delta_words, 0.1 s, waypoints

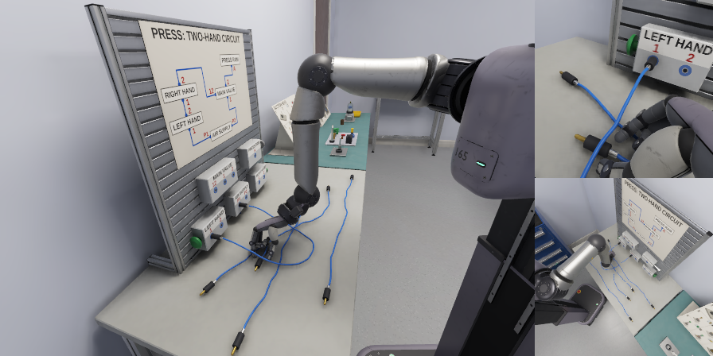R -53 463 485, -22 78 -59, -94 0 35, 13, tips 13 21 104, 13 57 105, 6 37 62, -8 34 55. Base. Camera 479, -4 44 90, 100 8 0

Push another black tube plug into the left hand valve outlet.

R left 3 down 4 near 9 cw 1 open 1t500500500i500500500m500500499r500500500 B500500500
